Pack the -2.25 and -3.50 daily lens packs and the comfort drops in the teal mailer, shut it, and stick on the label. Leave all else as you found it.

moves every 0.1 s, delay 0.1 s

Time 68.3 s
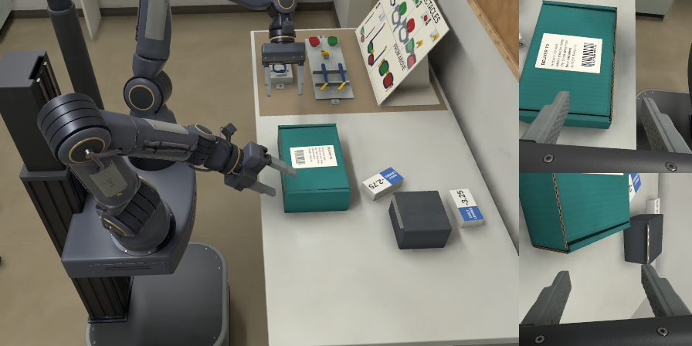C546 R515723453582557505557418503069e427639406 L517711519504571429400501495070e442640560

hold
hold
hold
hold
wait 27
done
